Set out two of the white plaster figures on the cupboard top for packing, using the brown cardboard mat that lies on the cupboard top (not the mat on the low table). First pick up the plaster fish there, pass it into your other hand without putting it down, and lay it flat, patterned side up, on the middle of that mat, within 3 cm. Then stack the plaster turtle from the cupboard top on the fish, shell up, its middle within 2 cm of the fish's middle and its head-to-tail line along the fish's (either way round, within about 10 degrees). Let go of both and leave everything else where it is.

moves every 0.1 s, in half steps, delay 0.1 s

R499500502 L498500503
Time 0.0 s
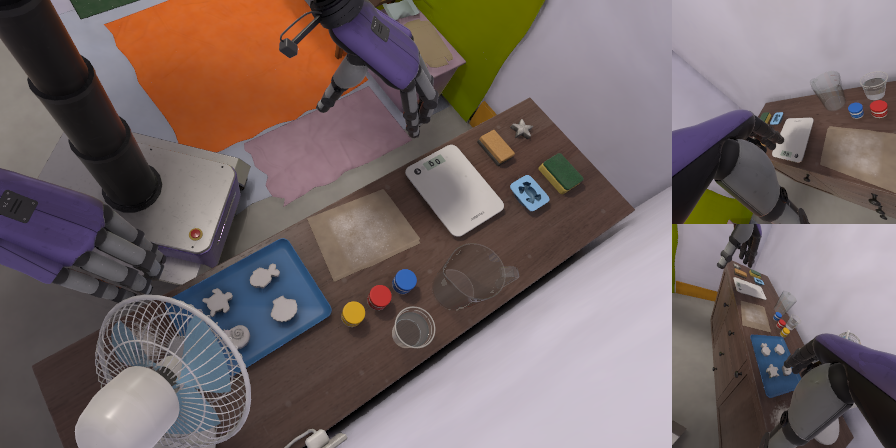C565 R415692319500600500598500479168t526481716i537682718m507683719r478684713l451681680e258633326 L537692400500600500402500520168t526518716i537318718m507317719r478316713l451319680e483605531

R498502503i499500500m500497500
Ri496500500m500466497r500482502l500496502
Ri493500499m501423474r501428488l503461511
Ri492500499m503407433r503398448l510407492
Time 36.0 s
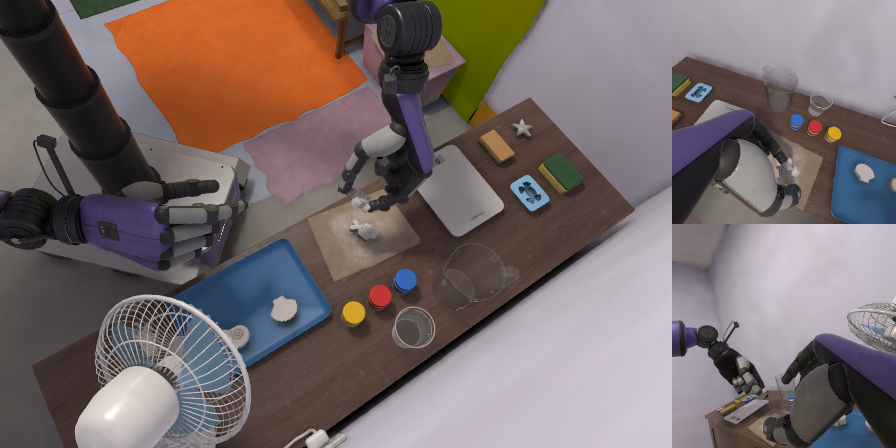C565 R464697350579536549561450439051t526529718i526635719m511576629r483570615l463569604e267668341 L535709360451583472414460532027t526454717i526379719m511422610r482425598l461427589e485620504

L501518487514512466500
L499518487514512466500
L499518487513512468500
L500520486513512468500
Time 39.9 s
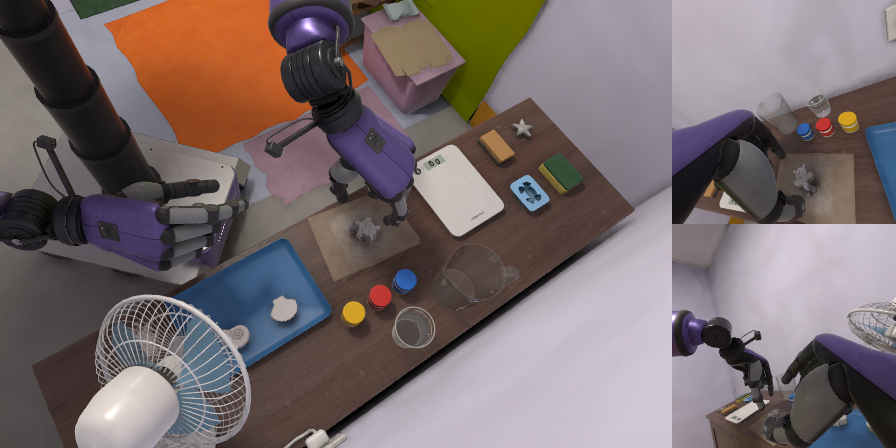C565 R464697351579536549561450439051t526529718i526635719m511576629r483570615l463569604e267668340 L537712359504600498411504546055t526474718i526362719m511424630r483430614l462431603e485617499

L485442524e510472495
L488462516
L493482507
hold
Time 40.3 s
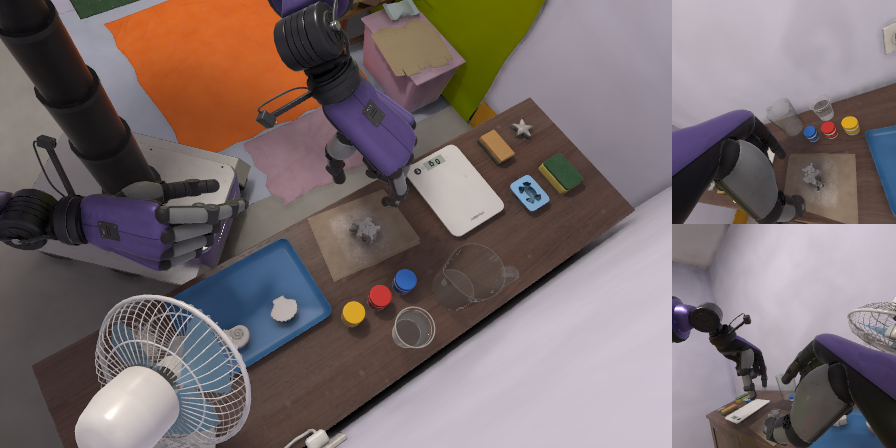C565 R464697351579536549561450439051t526529718i526635719m511576629r483570615l463569604e267668340 L535702362502600499411503546055t526474718i526362719m511424630r483430616l463432604e488612503

L498500503
hold
hold
hold
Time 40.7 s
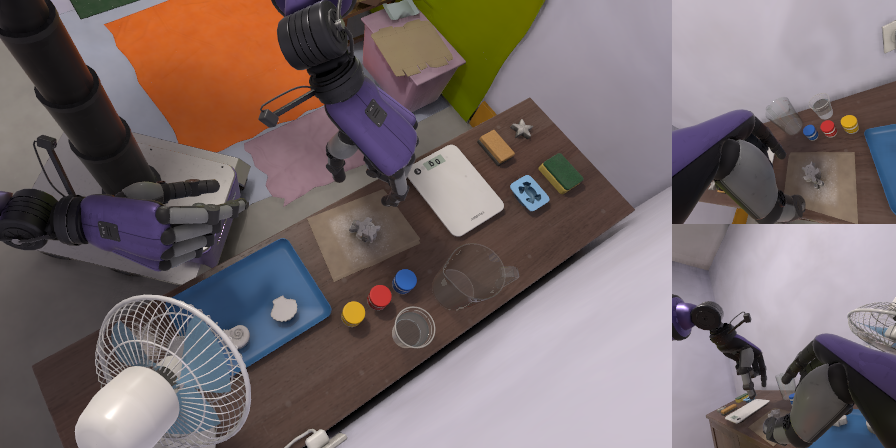C565 R464697351579537549561450439051t526529718i526635719m511576629r483570615l463569604e267668340 L535702363501600500411501546055t526474718i526362719m511424630r483430616l463432604e488612503

hold
hold
hold
L496500502
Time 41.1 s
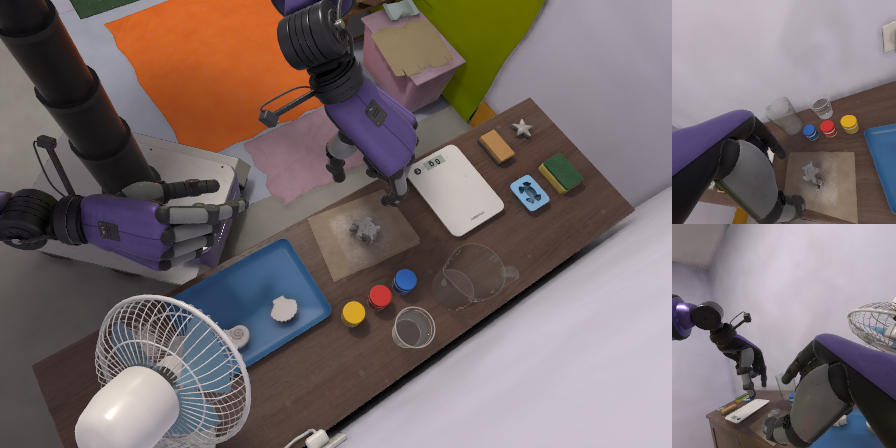C565 R464697351579537549561450439051t526529718i526635719m511576629r483570615l463569604e267668340 L535702363501600500411501546055t526474718i526362719m511424630r483430616l463432604e488612503

hold
hold
hold
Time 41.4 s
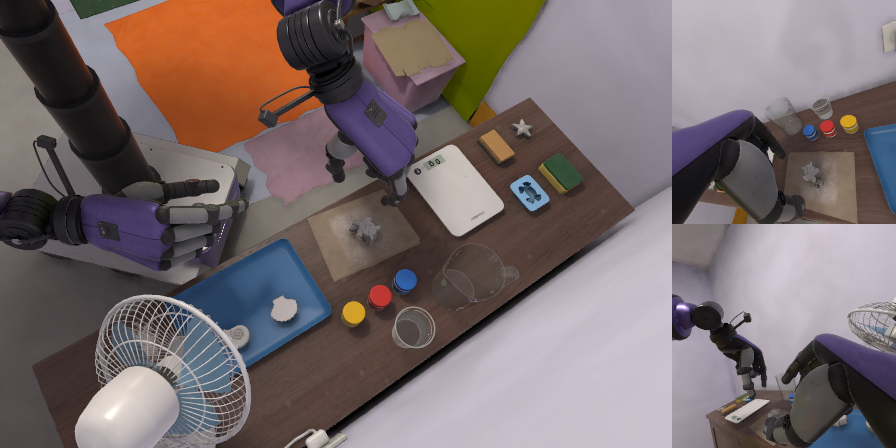C565 R464697350579537549561450439051t526529718i526635719m511576629r483570615l463569604e267668340 L535702363501600500411501546055t526474718i526362719m511424630r483430616l463432604e488612503

hold
hold
hold
hold
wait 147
done
